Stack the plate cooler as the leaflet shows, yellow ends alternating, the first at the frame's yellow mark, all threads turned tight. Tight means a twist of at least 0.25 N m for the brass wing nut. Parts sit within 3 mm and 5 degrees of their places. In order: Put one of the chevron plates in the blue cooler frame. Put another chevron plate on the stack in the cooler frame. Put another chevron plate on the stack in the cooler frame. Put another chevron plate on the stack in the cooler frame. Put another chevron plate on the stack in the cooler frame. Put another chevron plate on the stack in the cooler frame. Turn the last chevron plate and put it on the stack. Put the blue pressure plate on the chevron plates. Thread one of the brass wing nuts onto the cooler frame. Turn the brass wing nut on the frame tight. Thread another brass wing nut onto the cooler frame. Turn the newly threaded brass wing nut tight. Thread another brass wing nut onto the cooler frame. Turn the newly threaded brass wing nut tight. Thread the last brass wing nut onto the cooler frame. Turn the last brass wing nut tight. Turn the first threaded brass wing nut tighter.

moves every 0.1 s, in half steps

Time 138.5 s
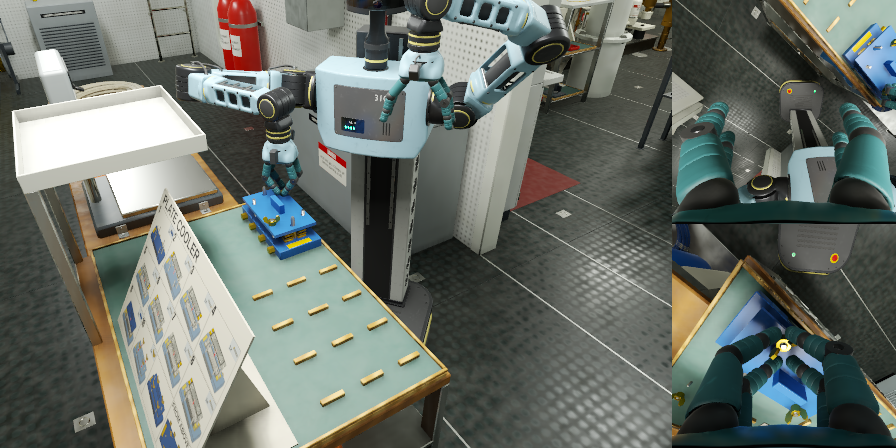C534 R469650517500600500597500475002t518490631i519509631m481510631r481491631e409597565 L545590482500600500406500533112t519566631i519434631m481434631r481566631e612558512

hold
hold
R501496502500460500500e500498500
R501492502500416500500
R501484502500378500500
R501480502500364500500i500499499r500501499e503498497
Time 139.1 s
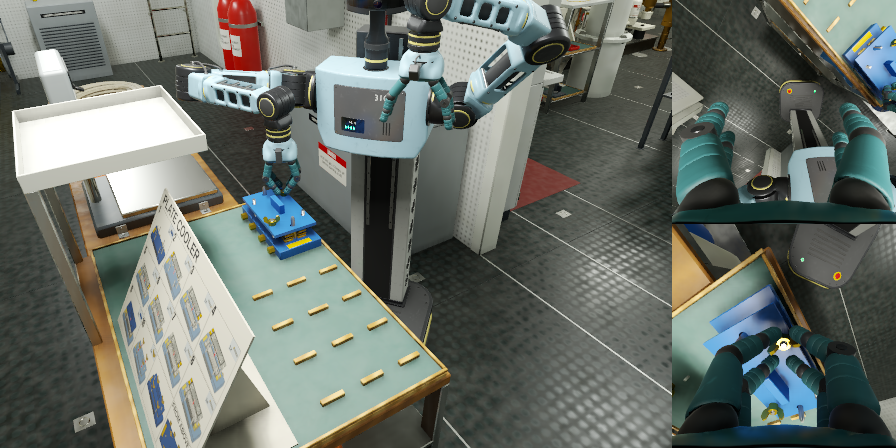C534 R469649517500600500599500514007t518490631i519514633m481510631r481486633e409597565 L545590482500600500406500533112t519566631i519434631m481434631r481566631e612558512

R501480502500358500500i500496498r500504498e500498500
R501484502500356500500e501500497
R501488502500354500500i500497499r500503499e501508496
R501494502501354502500e500510494
R501498502501354502500
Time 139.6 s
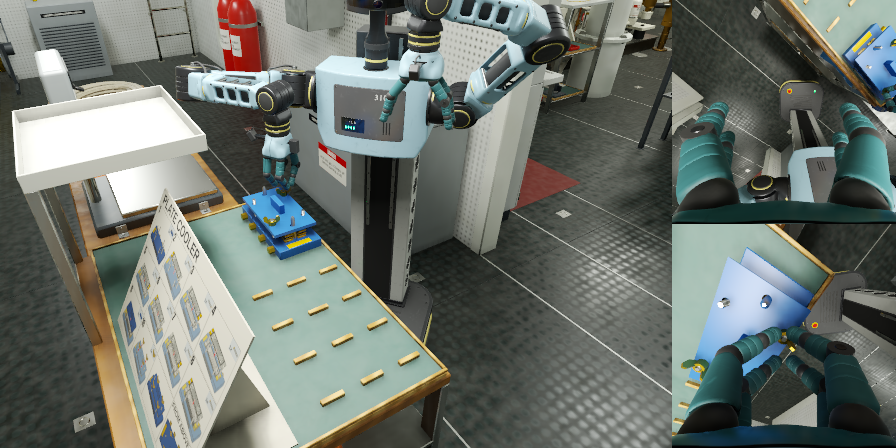C534 R468646517500600500535500594004t518490631i519510631m481510631r481490631e409598565 L545590482500600500406500533112t519566631i519434631m481434631r481566631e612558512

R501500502500354500500
R503500501500354500500e499506498
R501500502500354500500
R501498502500354500500
R501500502500354500500
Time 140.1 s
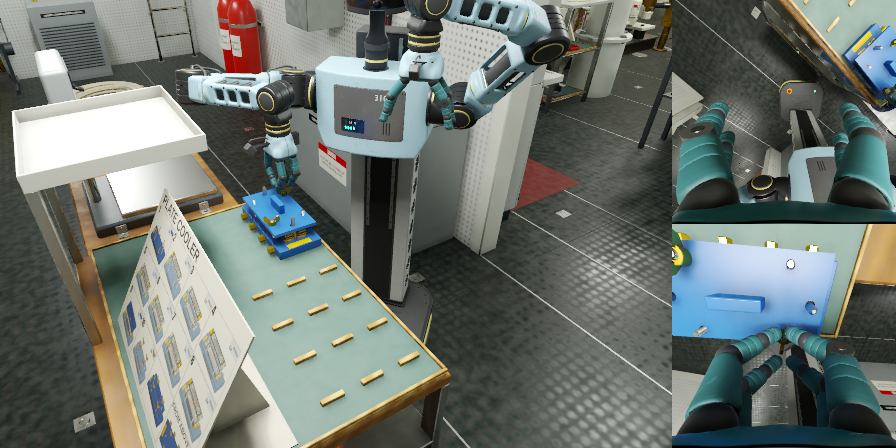C534 R469646517500600500434500575003t518490631i519510631m481510631r481490631e409600564 L545590482500600500406500533112t519566631i519434631m481434631r481566631e612558512

R501504502500356500500
R501510502500364500500e499510498
R501518502500402500500
R501524504
R501520504
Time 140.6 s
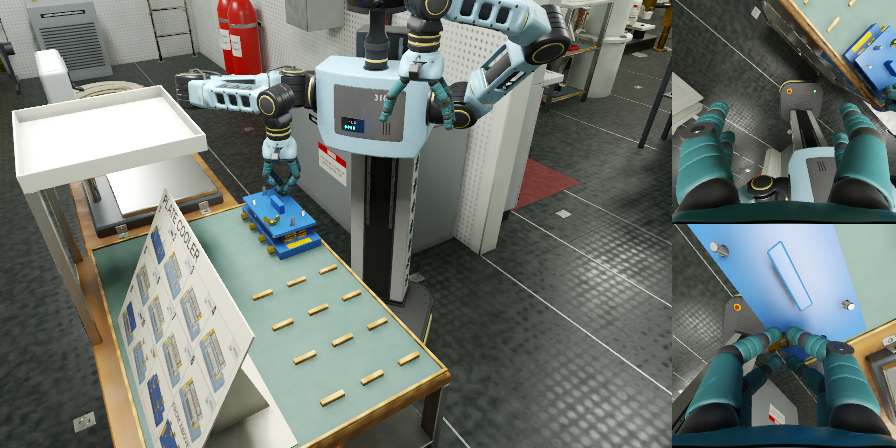C534 R469649517499600500400499500003t518490631i519510631m481510631r481490631e409602563 L545590482500600500406500533112t519566631i519434631m481434631r481566631e612558512

R501512502
hold
hold
hold
R501498502500512500500
